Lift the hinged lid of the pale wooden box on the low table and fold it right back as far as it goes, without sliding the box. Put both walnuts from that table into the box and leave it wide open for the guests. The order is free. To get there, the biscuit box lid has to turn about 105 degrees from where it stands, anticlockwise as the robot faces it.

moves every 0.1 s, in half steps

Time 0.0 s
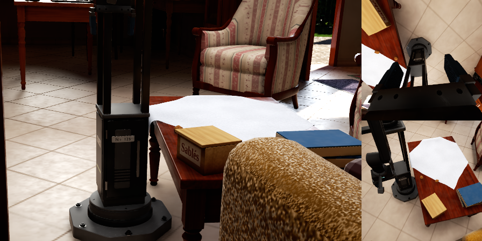C515 R453538616500600500405500470094

R500500500500500500460
R509512496500500496460
R523530493503498490460
R541552489504498483460
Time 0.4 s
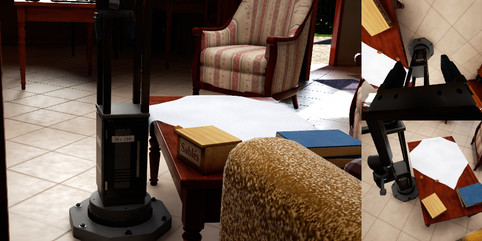C515 R457542615505600501405505469075

R556570485505498474466
R564580482507496467500
R566582481506496466500
R567580480507496463500
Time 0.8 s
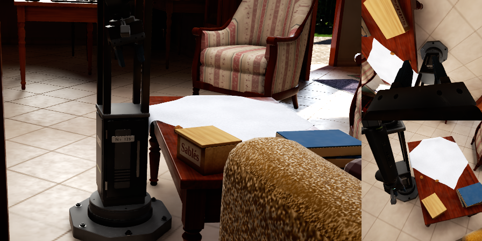C515 R470559611527596506409527468046

R566576483507496463500
R564576484507496463500
R564576484507496463500
R564578484507496463500
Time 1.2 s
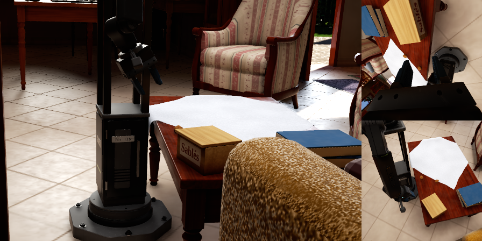C515 R484575607551585513421552467046

R564580484507496463500
R563580486506496466500
R560576488506496470500
R548562490504498477500
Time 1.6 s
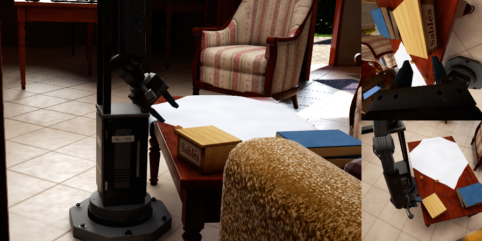C515 R497592605569570518436570468046

R532544494502500484500
R518526497503500490500
R508512499
R502504499
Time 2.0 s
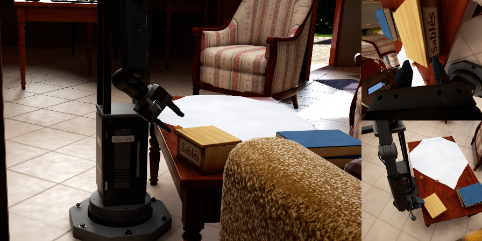C515 R501596604573566519441574469046

hold
hold
R503502501
R515514505
R527524509
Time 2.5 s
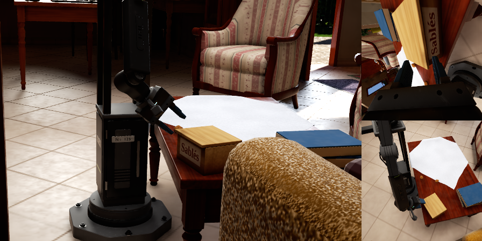C515 R503599605573566519441574469046

R530528512
R527524509
R522520507
R517514504
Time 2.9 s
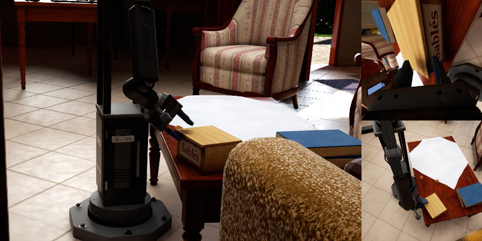C515 R508603606573566519441574469046

R512502504
R508488503
R504472500
R504458500
